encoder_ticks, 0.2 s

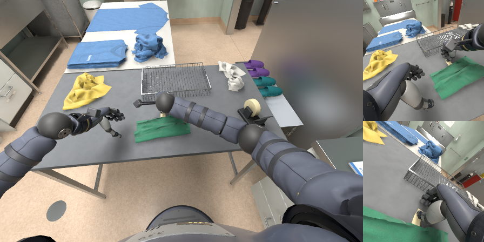R joints 49 8 -67 78 9 -70 67, 622 39 861, 13 7 -99, 99 0 13, 20, tips 15 29 125, 21 64 125, 4 64 125, -12 65 121, -28 67 110. L joints 17 56 -29 122 48 -57 54, 485 202 932, 0 -44 -90, -100 0 0, 70, tips 15 -4 124, 21 -89 125, 4 -90 125, -12 -90 122, -27 -92 108. Torso joints 737. Base. Head -6 54. Camera 123 -7 1438, 58 -6 -81, -10 -99 0
2607,2136,1288,2936,2149,1253,2806,20,15,29,125,21,64,125,4,64,125,-12,65,121,-28,67,110,2241,2690,1719,3432,2595,1401,2658,70,15,-4,124,21,-89,125,4,-90,125,-12,-90,122,-27,-92,108,737,0,0,2048,1982,2666

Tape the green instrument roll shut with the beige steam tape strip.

2607,2134,1287,2933,2146,1251,2808,20,15,29,125,21,64,125,4,64,125,-12,65,121,-28,67,110,2241,2689,1719,3432,2595,1400,2658,70,15,-4,124,21,-89,125,4,-90,125,-12,-90,122,-27,-92,109,737,0,0,2048,1980,2665
